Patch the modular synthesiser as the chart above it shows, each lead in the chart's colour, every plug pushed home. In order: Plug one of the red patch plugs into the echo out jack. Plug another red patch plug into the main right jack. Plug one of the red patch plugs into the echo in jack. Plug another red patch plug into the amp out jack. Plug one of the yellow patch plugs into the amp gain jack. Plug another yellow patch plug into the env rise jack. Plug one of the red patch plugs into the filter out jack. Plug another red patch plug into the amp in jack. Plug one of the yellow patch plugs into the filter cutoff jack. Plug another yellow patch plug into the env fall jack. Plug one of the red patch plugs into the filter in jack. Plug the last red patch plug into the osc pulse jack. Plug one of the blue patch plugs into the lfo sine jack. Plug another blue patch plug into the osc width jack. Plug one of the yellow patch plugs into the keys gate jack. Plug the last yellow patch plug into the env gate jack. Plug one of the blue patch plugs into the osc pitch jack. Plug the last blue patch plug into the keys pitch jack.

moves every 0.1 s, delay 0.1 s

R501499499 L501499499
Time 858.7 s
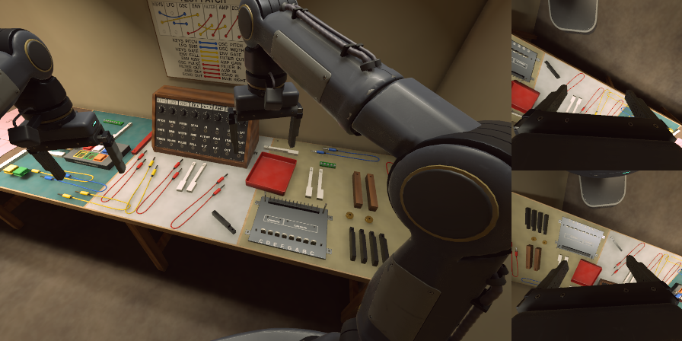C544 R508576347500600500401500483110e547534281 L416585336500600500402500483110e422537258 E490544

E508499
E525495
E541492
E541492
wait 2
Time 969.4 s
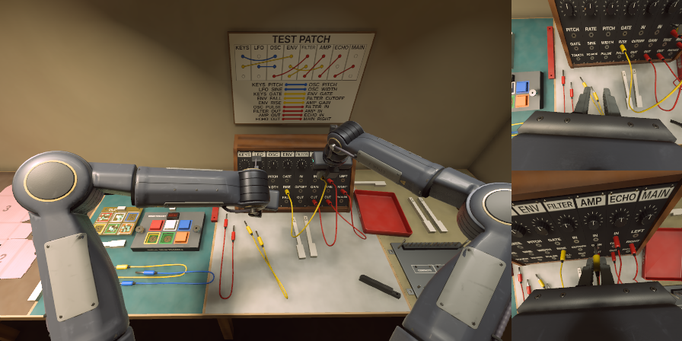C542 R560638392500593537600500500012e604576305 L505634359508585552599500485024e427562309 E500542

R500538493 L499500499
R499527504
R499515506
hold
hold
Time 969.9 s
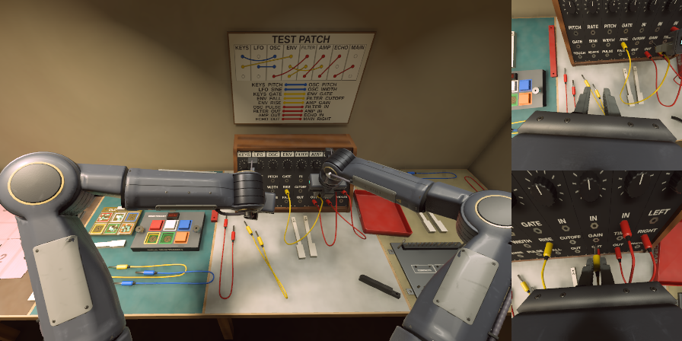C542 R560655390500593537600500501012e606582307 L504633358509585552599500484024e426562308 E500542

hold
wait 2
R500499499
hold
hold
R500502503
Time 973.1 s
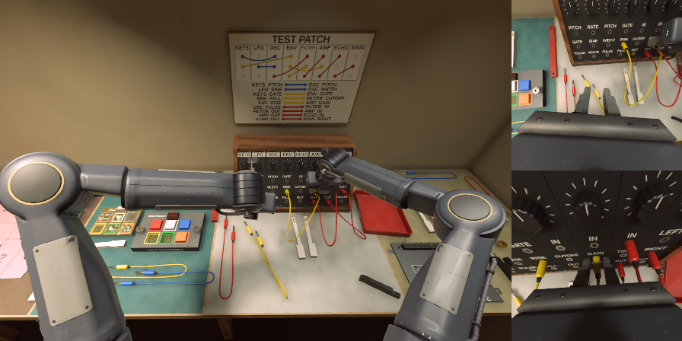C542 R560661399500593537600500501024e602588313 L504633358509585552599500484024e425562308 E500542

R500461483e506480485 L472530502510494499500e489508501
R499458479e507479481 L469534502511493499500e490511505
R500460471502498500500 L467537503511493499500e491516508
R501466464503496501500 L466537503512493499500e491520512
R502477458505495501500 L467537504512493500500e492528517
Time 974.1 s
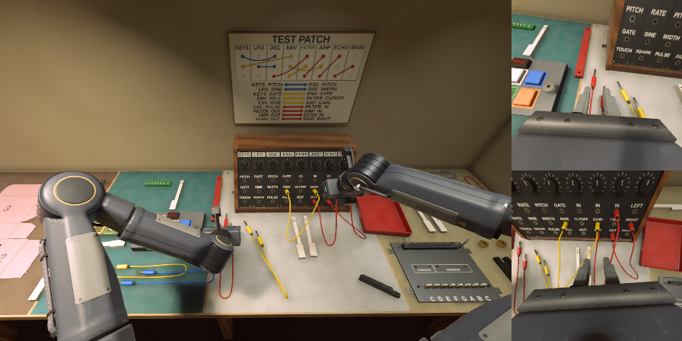C542 R562635367494587549599500513024e613563279 L476668364496563578600500505024e417583319 E500542

R500497482502497501500 L498513510
hold
hold
hold
hold
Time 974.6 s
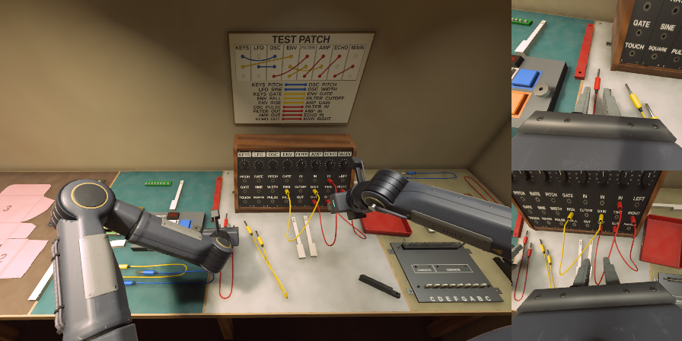C542 R562634358490585552598500518024e613559268 L474675369495561579600500506024e417590321 E500542

hold
hold
L500500499
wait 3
L500504507500502501500
L500509514500504501500
L499512516500503500500
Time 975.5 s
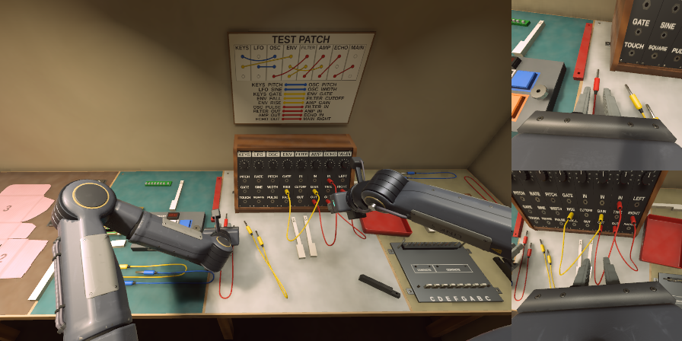C542 R562633358490585552598500518024e613559269 L475677371496562579600500504024e417590322 E500542

L498512515500502500500
L499511512
L499509509500501500500
L499505505
hold
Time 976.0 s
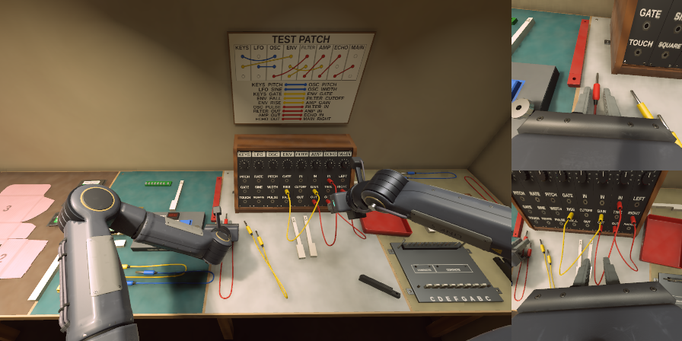C542 R562634358490585552598500518024e613559268 L474682378499562579600501501024e417595323 E500542

hold
L500499499500500500476
hold
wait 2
L500500499
hold
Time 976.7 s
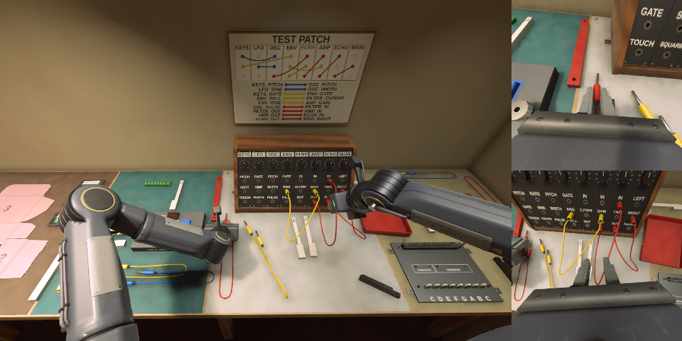C542 R562634358490585552598500518024e613559268 L474683378499562579600501501012e417595323 E500542

hold
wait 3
L500484498
L501467497500501500500
L503452498502503499500
L505447501503505499500
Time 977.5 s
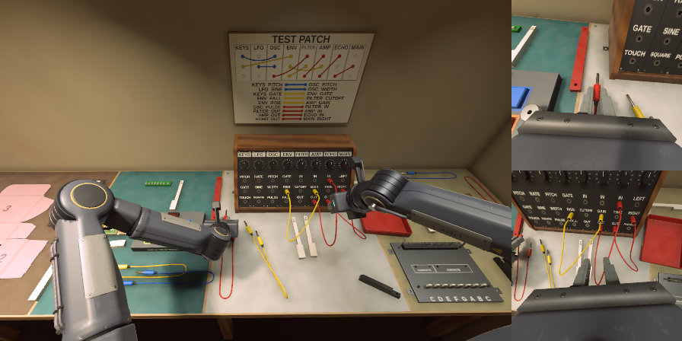C542 R562634358490585552598500518024e613559268 L475674378500562579600501500012e416590321 E500542

L505444503503506499500
L506443504502506499500
L506444503501505499500
L506443503501505498500
L506444503501505498500
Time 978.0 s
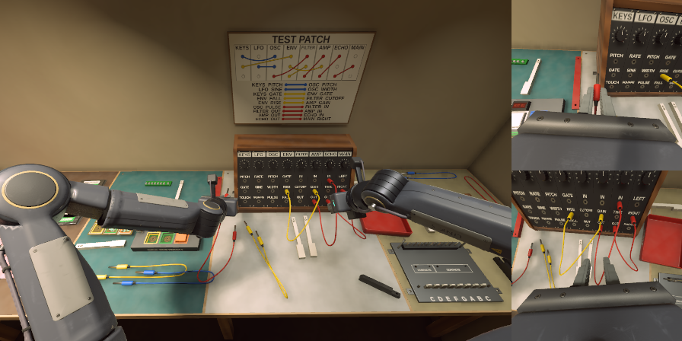C542 R562634358490585552598500518024e613559269 L478645380508559580600499490012e414567307 E500542

L507444505502506498500
L509444507502508498500
L509444508502509498500
L510443508503510498500e501483475
L511443507504512498500e498489480
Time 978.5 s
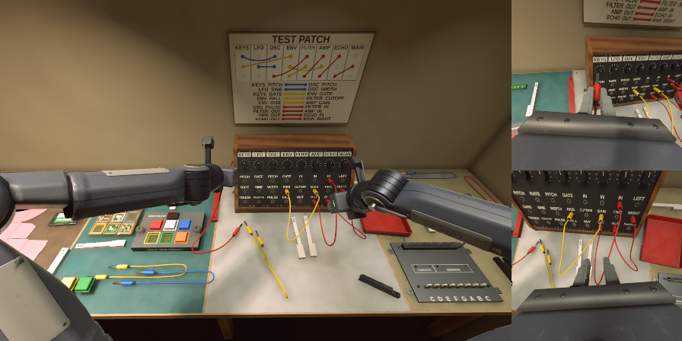C542 R562634358490585552598500518024e613559269 L482619383520556580598496479012e416551290 E500542

L511444507504513498500e494495485
R498500499500501500500 L512443506505514497500e489502491
R494502497496505499500 L512443504505514497500e484509499
R489505494492509498500 L510443502506514497500e481515506
R484507493489512499500 L509443501506515497500e481519511
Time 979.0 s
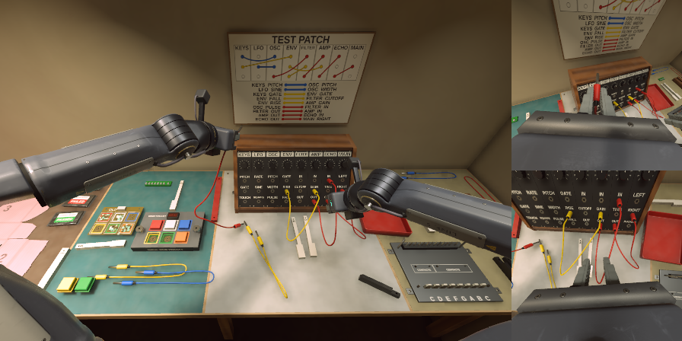C542 R561634358493587549599500514024e612559270 L489586387542548577589494455012e412550283 E500542

R482508492487514499503 L508446500506514497500e484520515
R482509492487514500500 L507460500505510498500
R482509491487514500506 L505473501504506498500
R482509491486515501500 L505481501503504499500
R481508491487515502504 L503485500502503499500
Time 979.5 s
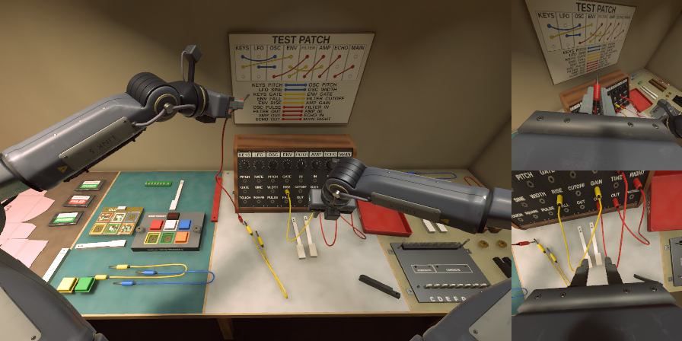C542 R552639354503596528599500489030e606560285 L492565388558539571579495439012e406558289 E500542

R481509491487515503500 L503486499502503499500
R482509491487514504506 L501484498502503499500
R481509492487514504500e493516524 L502474497503505498500
R481509492487515505506 L503464494505507497500
R482509492488515506500 L507463487506509496500
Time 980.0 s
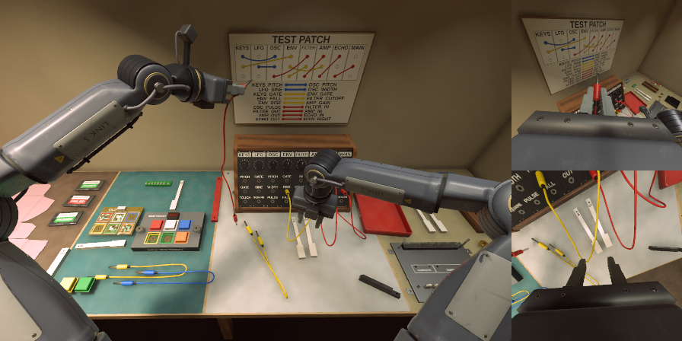C542 R542644350502600504593500463046e600565299 L494554387564535568574496433012e406560292 E500542

R482508492488514506508 L510466478507511495500
R481508491489514507500 L512477473507511495500
R481509492489515508509 L513488470507510495500
R482509492490514508500 L513494470506509495500
R482508492490514508510 L513496468504509496500
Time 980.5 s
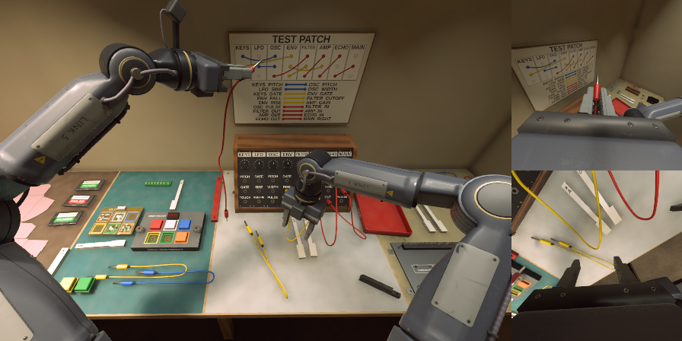C542 R532649346487598484579500439063e598572306 L499542375578521559561499420012e403564294 E500542

R482508492490514509500 L515497464503510496500
R481509492490515510511 L518497459503510496500
R481509492491515511500 L519498458502508496500
R482508493492514510508 L518498461501505498500e496494488
R484507493494512509500 L515498466501503499500e498489485
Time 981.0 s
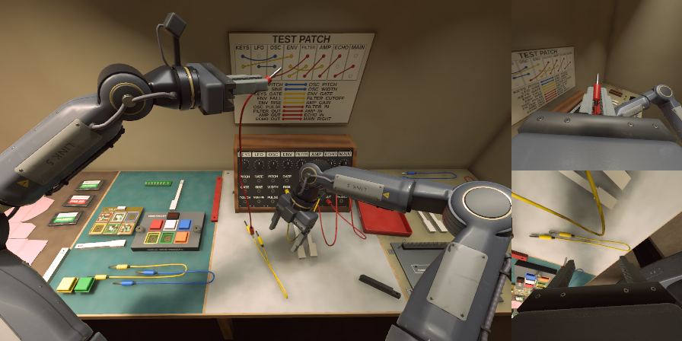C542 R522654342465590474561500420091e600579310 L508541356587512547548500412012e397568291 E500542

R488505494495510508500 L512499472
R493502496497506505500 L511500474
L511499475
L510499478
L508500482
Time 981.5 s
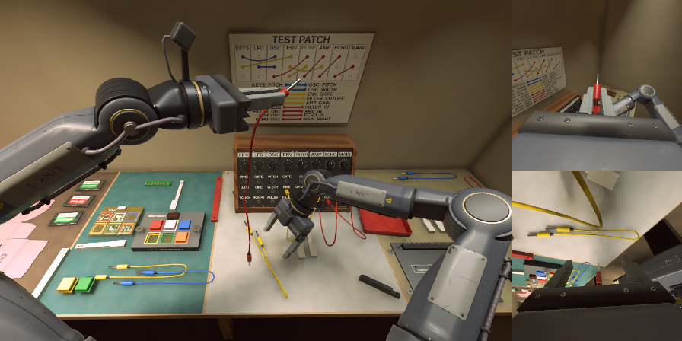C542 R518656341454585473551500414092e603584310 L514541343588512546546500411012e397562283 E500542

L504500489
hold
hold
L500499499
hold
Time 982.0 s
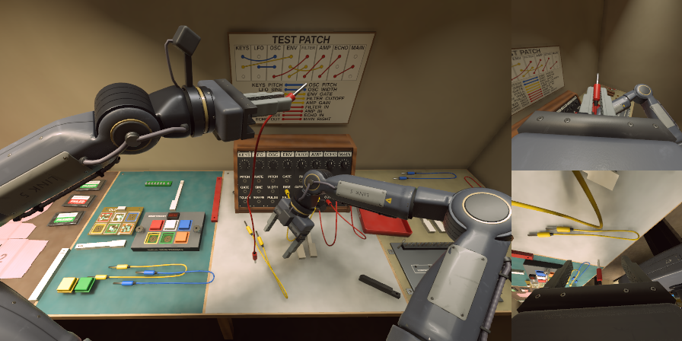C542 R518656341454585473551500414092e603584310 L516541339588512546546500411012e397560280 E500542

hold
hold
hold
hold
hold
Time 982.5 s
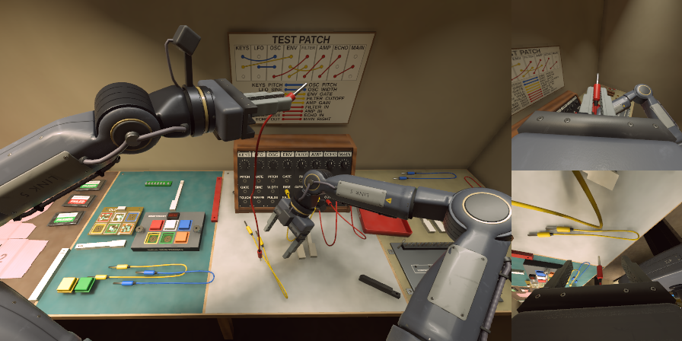C542 R518656341454585473551500414092e603584310 L516541339588512546546500411012e397560280 E500542

hold
hold
hold
hold
hold
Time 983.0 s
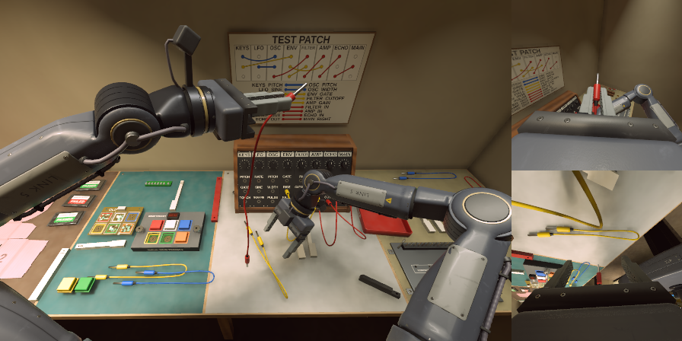C542 R518656341454585473551500414092e603584310 L516541339588512546546500411012e397560280 E500542

hold
hold
R488500492
R475501485e491501508
R466501479
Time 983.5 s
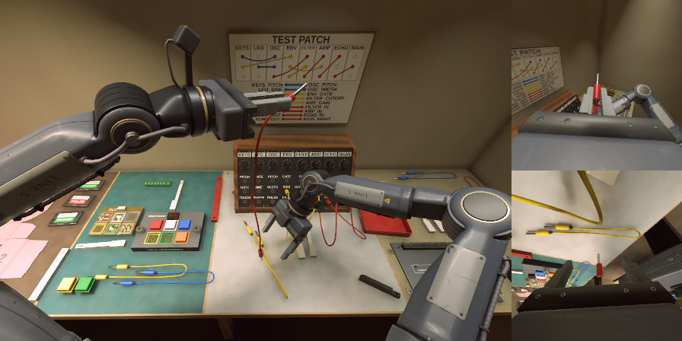C542 R515656339454585473551500414092e603583310 L516541339588512546546500411012e397560280 E500542

R467501479500500500478
R473501483
R481500488500500500460
R487499491500500500460
R490499493500500500460
